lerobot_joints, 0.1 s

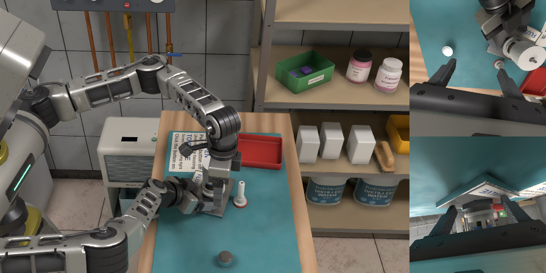R joints 87 -14 -117 77 -147 37 -97, 455 247 38, 51 60 -62, -76 65 0, 88. L joints 98 32 -89 80 -84 96 -132, 513 160 181, 1 0 -100, 0 100 0, 83. Torso joints 422. Base. Camera 584 -580 1018, -11 73 -67, 99 16 1
{"right_j1.pos": 86.9, "right_j2.pos": -13.5, "right_j3.pos": -117.0, "right_j4.pos": 77.2, "right_j5.pos": -147.4, "right_j6.pos": 36.6, "right_j7.pos": -96.7, "right_grip.pos": 80, "left_j1.pos": 98.0, "left_j2.pos": 31.8, "left_j3.pos": -88.8, "left_j4.pos": 79.9, "left_j5.pos": -84.2, "left_j6.pos": 96.4, "left_j7.pos": -131.6, "left_grip.pos": 75, "t1.pos": 422.2, "forward.pos": 0.0, "left.pos": 0.0, "turn_left.pos": 0.0}

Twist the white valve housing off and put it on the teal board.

{"right_j1.pos": 86.4, "right_j2.pos": -15.1, "right_j3.pos": -119.2, "right_j4.pos": 74.7, "right_j5.pos": -142.6, "right_j6.pos": 35.2, "right_j7.pos": -99.1, "right_grip.pos": 80, "left_j1.pos": 100.7, "left_j2.pos": 40.3, "left_j3.pos": -90.4, "left_j4.pos": 83.9, "left_j5.pos": -82.2, "left_j6.pos": 97.6, "left_j7.pos": -135.9, "left_grip.pos": 75, "t1.pos": 416.9, "forward.pos": 0.0, "left.pos": 0.0, "turn_left.pos": 0.0}
